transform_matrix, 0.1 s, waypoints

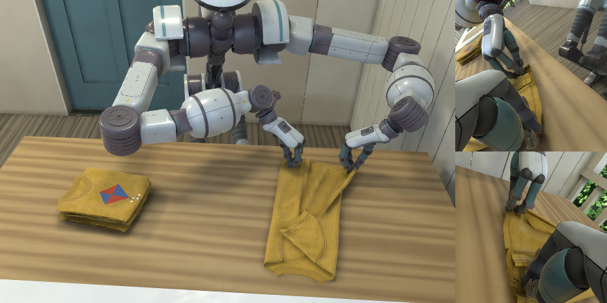R 522 188 21, 3 14 -99, 81 58 10, 0, tips 19 54 152, 30 63 155, 6 62 152. L 593 379 44, 0 0 -100, 28 96 0, 0, tips 19 -49 153, 30 -65 155, 6 -66 155. Base. Camera 1558 -196 944, -77 12 -63, 15 99 0
right matrix: -0.590 0.807 0.027 0.522 0.802 0.582 0.136 0.188 0.094 0.102 -0.990 0.021; gripper: 0.000; thumb: 0.019 0.054 0.152; index: 0.030 0.063 0.155; middle: 0.006 0.062 0.152
left matrix: -0.959 0.284 0.004 0.593 0.284 0.959 0.000 0.379 -0.004 0.002 -1.000 0.044; gripper: 0.000; thumb: 0.019 -0.049 0.153; index: 0.030 -0.065 0.155; middle: 0.006 -0.066 0.155
base: 0.000 0.000 0.000

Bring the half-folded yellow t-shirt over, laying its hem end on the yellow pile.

right matrix: -0.598 0.801 0.025 0.522 0.796 0.590 0.131 0.188 0.090 0.099 -0.991 0.021; thumb: 0.025 0.080 0.139; index: 0.029 0.042 0.145; middle: 0.007 0.057 0.149
left matrix: -0.962 0.275 0.000 0.591 0.275 0.962 -0.004 0.376 -0.001 -0.004 -1.000 0.050; thumb: 0.021 -0.052 0.153; index: 0.029 -0.061 0.154; middle: 0.006 -0.064 0.154
base: 0.000 0.001 0.001
